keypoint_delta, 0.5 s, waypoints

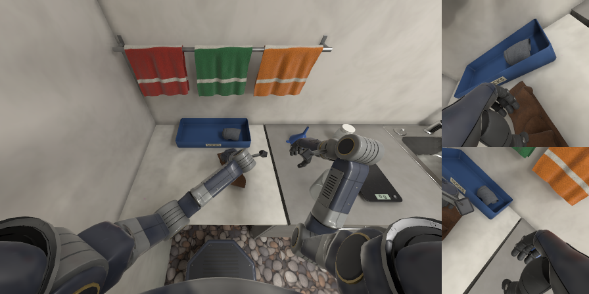R 304 495 326, 0 100 0, -14 0 99, 43, tips 15 18 124, 21 75 125, 4 76 125, -13 76 122, -28 78 109. L 60 643 391, 0 100 -1, 30 -1 -95, 42, tips 15 -18 124, 21 -75 125, 4 -75 125, -12 -76 121, -28 -78 109. Base. Head 0 52. Camera 985, 0 79 62, 100 0 0

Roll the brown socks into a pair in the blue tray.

R500500500499500504500500495t500500500r500500500l500500500 L511498386482510563537473571t500501500i500501501m500500500r500500500l500500500
